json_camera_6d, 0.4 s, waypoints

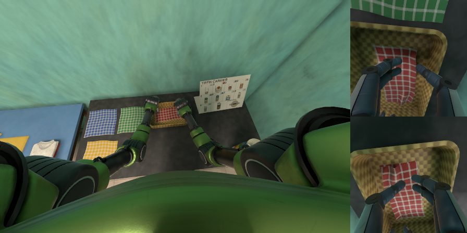R 34 -41 999, 0 43 90, 10 90 -43, 13, tips 0 -15 145, 12 14 146, -12 14 147. L -156 -66 1018, 0 43 90, -10 -90 43, 28, tips 0 24 145, 12 -22 146, -12 -22 146. Base. Camera 962, 0 -43 -90
{"right": {"position": [0.034, -0.041, 0.999], "rotation": [0.995, -0.089, 0.042, 0.099, 0.897, -0.431], "gripper": 0.013, "thumb": [0.000, -0.015, 0.145], "index": [0.012, 0.014, 0.146], "middle": [-0.012, 0.014, 0.147]}, "left": {"position": [-0.156, -0.066, 1.018], "rotation": [-0.995, 0.091, -0.043, -0.101, -0.897, 0.430], "gripper": 0.028, "thumb": [0.000, 0.024, 0.145], "index": [0.012, -0.022, 0.146], "middle": [-0.012, -0.022, 0.146]}, "base": [0.000, 0.000, 0.000]}

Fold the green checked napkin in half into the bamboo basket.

{"right": {"position": [0.044, -0.067, 0.972], "rotation": [0.995, -0.090, 0.042, 0.099, 0.896, -0.432], "gripper": 0.013, "thumb": [0.000, -0.016, 0.146], "index": [0.012, 0.015, 0.147], "middle": [-0.012, 0.015, 0.147]}, "left": {"position": [-0.150, -0.049, 0.964], "rotation": [-0.995, 0.091, -0.043, -0.101, -0.896, 0.432], "gripper": 0.029, "thumb": [0.000, 0.024, 0.145], "index": [0.012, -0.023, 0.146], "middle": [-0.012, -0.022, 0.146]}, "base": [0.000, 0.000, 0.000]}
